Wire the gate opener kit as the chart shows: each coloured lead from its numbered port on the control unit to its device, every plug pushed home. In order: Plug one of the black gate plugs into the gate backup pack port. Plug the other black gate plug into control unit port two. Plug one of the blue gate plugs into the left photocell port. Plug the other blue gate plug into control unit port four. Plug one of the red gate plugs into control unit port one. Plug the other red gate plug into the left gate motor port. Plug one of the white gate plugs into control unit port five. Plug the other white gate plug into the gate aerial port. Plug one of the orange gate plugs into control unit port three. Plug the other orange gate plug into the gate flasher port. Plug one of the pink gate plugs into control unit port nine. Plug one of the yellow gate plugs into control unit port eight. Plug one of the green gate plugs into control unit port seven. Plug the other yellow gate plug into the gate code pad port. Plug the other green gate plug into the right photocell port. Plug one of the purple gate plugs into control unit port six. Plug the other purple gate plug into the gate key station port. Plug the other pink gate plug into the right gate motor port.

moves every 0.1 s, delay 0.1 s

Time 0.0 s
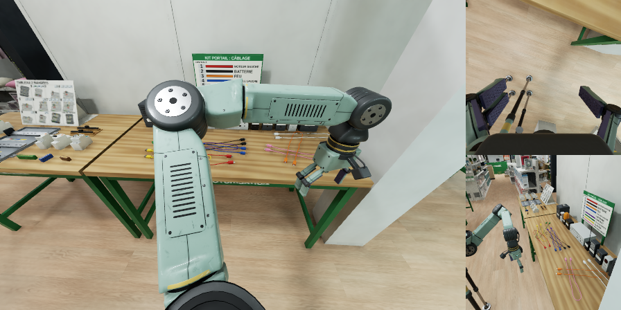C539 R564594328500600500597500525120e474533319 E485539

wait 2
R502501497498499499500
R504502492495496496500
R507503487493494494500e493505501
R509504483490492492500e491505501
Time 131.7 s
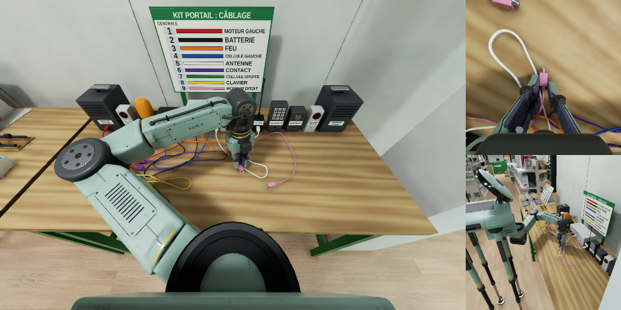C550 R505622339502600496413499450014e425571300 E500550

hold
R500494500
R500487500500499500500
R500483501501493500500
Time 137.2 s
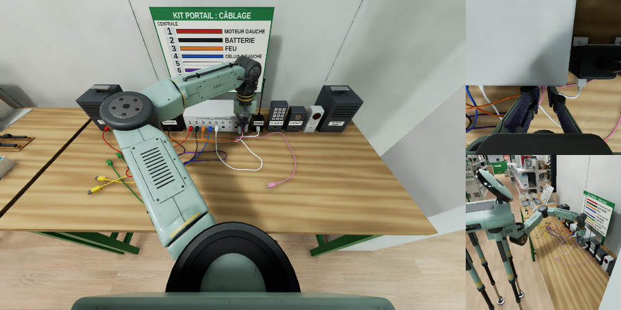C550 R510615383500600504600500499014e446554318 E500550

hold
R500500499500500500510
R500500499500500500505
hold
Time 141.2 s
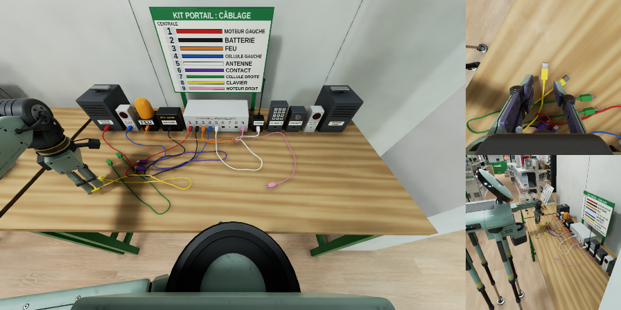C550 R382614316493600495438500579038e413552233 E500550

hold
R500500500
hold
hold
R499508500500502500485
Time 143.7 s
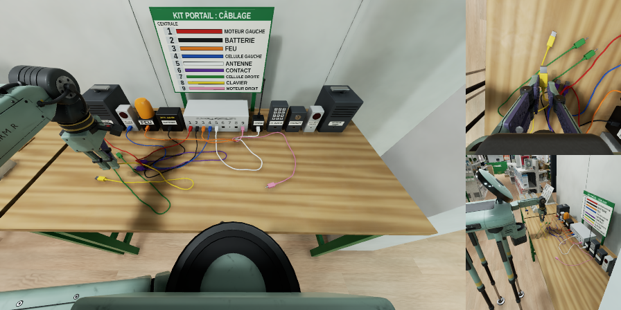C550 R409600329490600499493500600014e415546238 E500550

R549500521500523499500e498500520
R550500522500523499500e498500522
R549500522500522499500e499500526
R549500522500522499500e500500528
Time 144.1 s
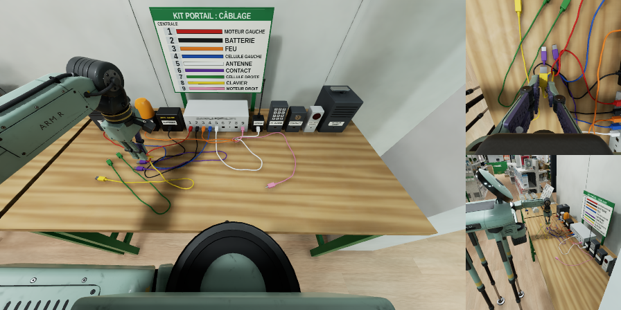C550 R428600337491600502523500597014e414545248 E500550

R548500521500522500500
R548500521500523500500
R548500521500523499500
R547500521500522499500e505501534
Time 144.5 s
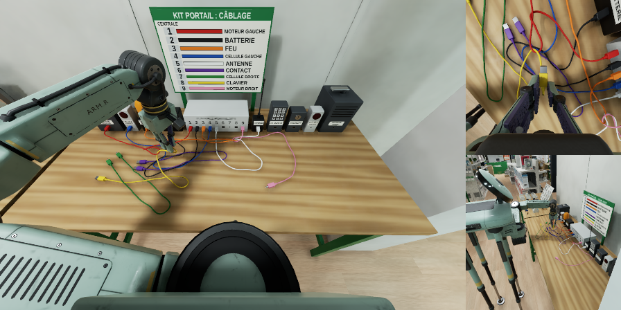C550 R452600347492600504558501582014e415546262 E500550

R548500521500522499500e508499536
R548500521500522499500e510500537
R549500521501523499500e512502539
R548501521501523499500e514503539
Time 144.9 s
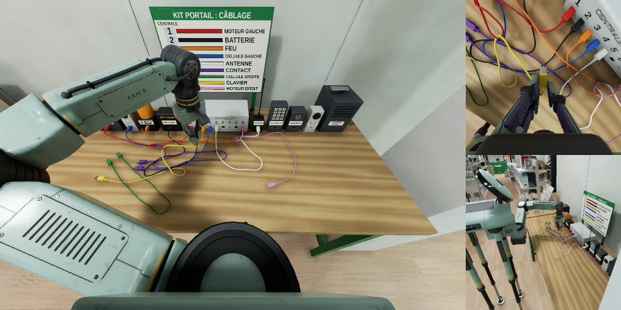C550 R473600356495600507582500557014e420546279 E500550

R548503521500522500500e516504540
R547508521500522500500e518507540
R545515520501522499500e518511538
R542521519501522499500e517515535
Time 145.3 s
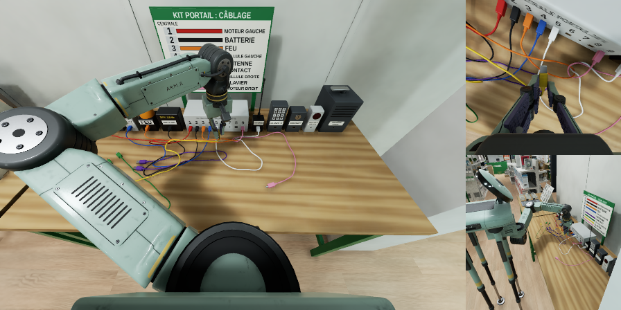C550 R490603364497600508595501532014e427549296 E500550

R536525520501522499500e517516532
R528525521500519499500
R516521520500515500500
R507516518501511500500
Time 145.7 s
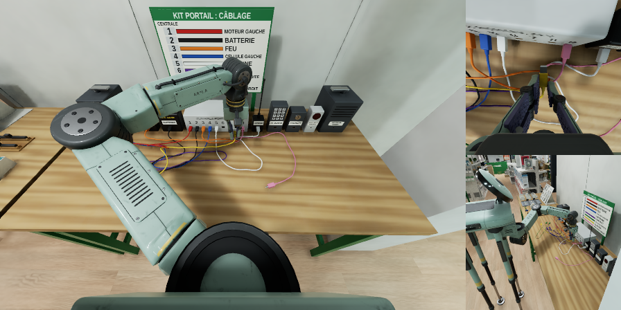C550 R503614373499600508600501501014e435556308 E500550

R501509513
R499505508
hold
hold
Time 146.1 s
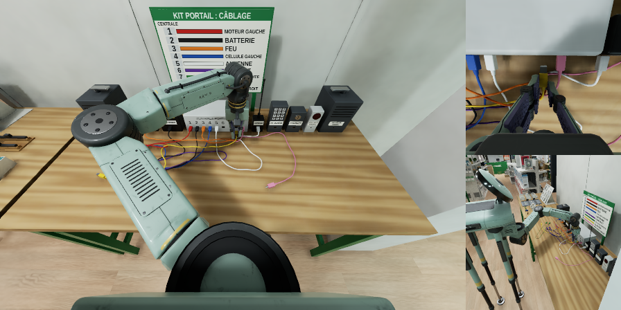C550 R503616376500600508600500499014e436558310 E500550

hold
hold
hold
R500500504
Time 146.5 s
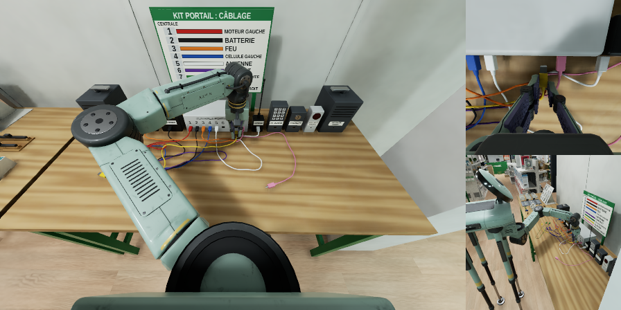C550 R503616376500600509600500499014e436558310 E500550

R500500508
R500500510
R500500508
R500500507
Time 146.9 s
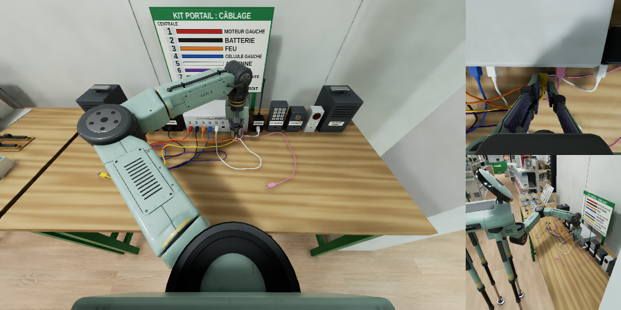C550 R503616380500600508600500499014e437559312 E500550

R500500507
R500500507
R500500508
R500500509e504498503
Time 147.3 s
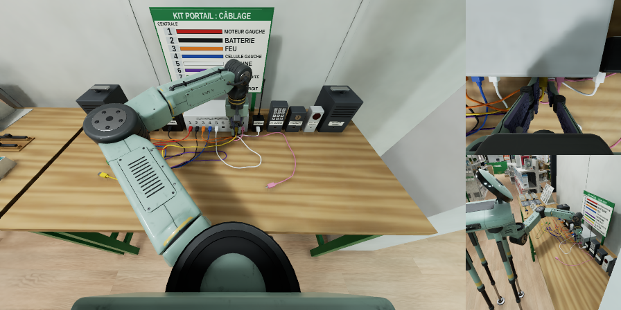C550 R503616383500600508600500499014e439559314 E500550

R500500509e504498503
R500501509e503499502
R500501510
hold
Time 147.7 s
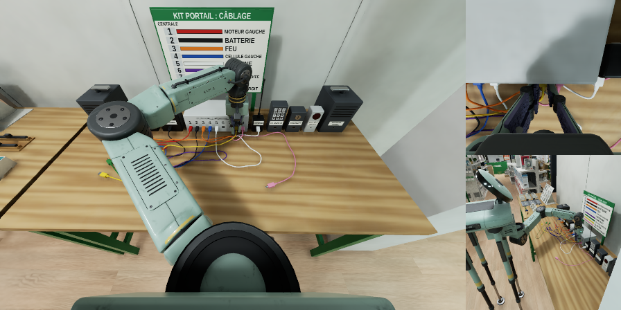C550 R503616384500600507600500499014e440558315 E500550

R500500505
R500500503
R500500501
R500500500
